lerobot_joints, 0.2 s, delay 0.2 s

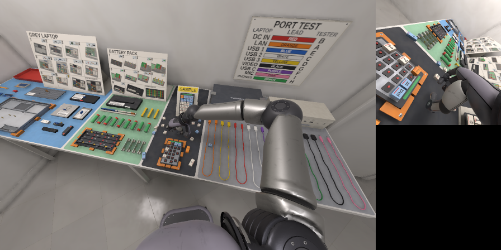R joints 103 33 56 95 -73 -26 -12, 515 3 46, -1 0 -100, 46 89 0, 15, tips 14 20 91, 14 59 92, 5 36 62, -8 34 55. Torso joints 742. Base. Head -8 52. Camera 125 -12 608, 61 -9 -79, -14 -99 0
{"j1.pos": 102.7, "j2.pos": 32.9, "j3.pos": 56.0, "j4.pos": 95.2, "j5.pos": -72.6, "j6.pos": -26.1, "j7.pos": -11.7, "grip.pos": 18, "thumb_x.pos": 14.4, "thumb_y.pos": 20.2, "thumb_z.pos": 90.7, "index_x.pos": 14.0, "index_y.pos": 58.8, "index_z.pos": 92.1, "middle_x.pos": 5.4, "middle_y.pos": 36.4, "middle_z.pos": 62.3, "ring_x.pos": -8.1, "ring_y.pos": 33.6, "ring_z.pos": 55.1, "t1.pos": 741.9, "forward.pos": 0.0, "left.pos": 0.0, "turn_left.pos": 0.0, "pan.pos": -8.0, "tilt.pos": 52.1}

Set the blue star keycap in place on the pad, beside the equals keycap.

{"j1.pos": 96.5, "j2.pos": 29.3, "j3.pos": 56.8, "j4.pos": 81.5, "j5.pos": -70.7, "j6.pos": -24.9, "j7.pos": -12.1, "grip.pos": 18, "thumb_x.pos": 13.5, "thumb_y.pos": 20.4, "thumb_z.pos": 90.7, "index_x.pos": 14.0, "index_y.pos": 58.5, "index_z.pos": 92.1, "middle_x.pos": 5.4, "middle_y.pos": 36.4, "middle_z.pos": 62.4, "ring_x.pos": -8.1, "ring_y.pos": 33.6, "ring_z.pos": 55.2, "t1.pos": 742.2, "forward.pos": -0.1, "left.pos": 0.0, "turn_left.pos": 0.0, "pan.pos": -8.0, "tilt.pos": 52.0}
